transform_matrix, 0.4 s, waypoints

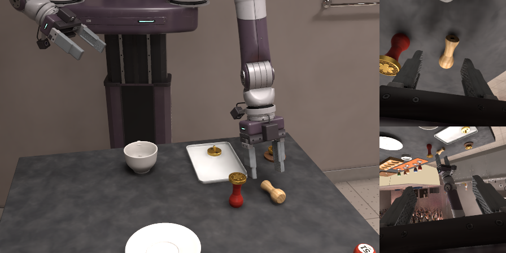R 308 -63 297, 35 78 -52, -93 35 -10, 94. L 519 376 69, 28 12 -95, -39 92 0, 65. Camera 1384 197 610, -90 0 -44, 0 100 0
right matrix: -0.107 -0.931 0.349 0.308 -0.522 0.351 0.777 -0.063 -0.846 -0.099 -0.524 0.297; gripper: 0.094
left matrix: -0.879 -0.390 0.276 0.519 -0.371 0.921 0.120 0.376 -0.301 0.003 -0.954 0.069; gripper: 0.065

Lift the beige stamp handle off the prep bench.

right matrix: -0.106 -0.931 0.349 0.308 -0.522 0.351 0.777 -0.063 -0.846 -0.100 -0.523 0.297
left matrix: -0.877 -0.391 0.279 0.555 -0.374 0.920 0.115 0.403 -0.301 -0.003 -0.954 0.059
